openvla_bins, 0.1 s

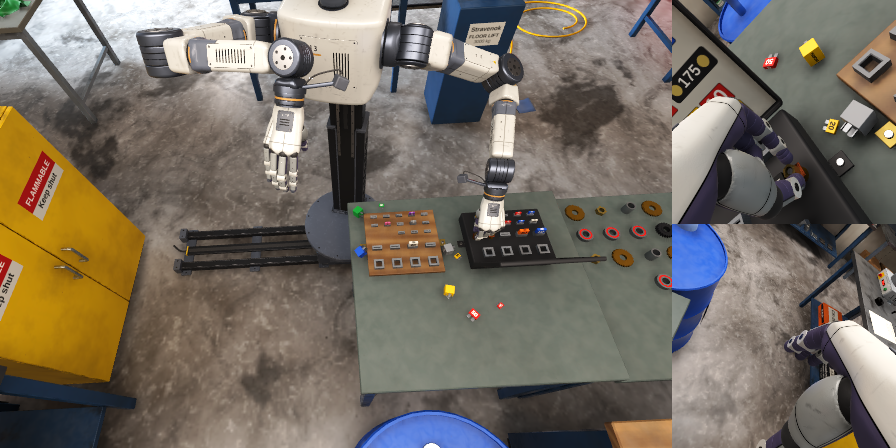R -86 -129 819, 4 50 86, -22 85 -48, 96, tips 15 -12 123, 21 106 124, 4 106 125, -13 107 122, -28 104 102. L 460 28 1193, 4 50 87, 12 -86 49, 4, tips 18 -35 123, 16 -62 124, 7 -45 63, -9 -42 56, -22 -41 51. Base. Camera 2019, -4 -50 -86

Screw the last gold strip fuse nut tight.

128 128 128 128 128 128 255 128 128 128 128 128 128 128 128 128 128 128 128 128 128 128 128 128 127 127 118 111 7 128 128 128 128 128 128 128 128 128 128 128 128 128 128 128 128 128 128
